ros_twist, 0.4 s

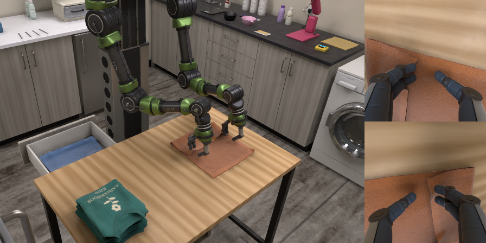R 525 -41 860, -30 0 -95, -95 1 30, 34, tips 0 -26 145, 12 25 146, -12 25 146. L 536 183 853, -24 0 -97, 96 12 -24, 34, tips 0 26 145, 12 -25 146, -12 -24 147. Base. Camera 1386 -947 1851, -61 57 -56, 66 75 5

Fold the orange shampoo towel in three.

right_twist: {linear: {x: 0.069, y: -0.004, z: 0.015}, angular: {x: 0.02, y: -0.39, z: 0.00}}
right_gripper: {position: 0.034}
right_thumb: {thumb_x: 0.000, thumb_y: 0.000, thumb_z: 0.000}
right_index: {index_x: 0.000, index_y: 0.000, index_z: 0.000}
right_middle: {middle_x: 0.000, middle_y: 0.000, middle_z: 0.000}
left_twist: {linear: {x: 0.054, y: 0.001, z: 0.013}, angular: {x: 0.00, y: -0.30, z: 0.00}}
left_gripper: {position: 0.034}
left_thumb: {thumb_x: 0.000, thumb_y: 0.000, thumb_z: 0.000}
left_index: {index_x: 0.000, index_y: 0.000, index_z: 0.000}
left_middle: {middle_x: 0.000, middle_y: 0.000, middle_z: 0.000}
cmd_vel: {linear: {x: 0.000, y: 0.000}, angular: {z: 0.000}}
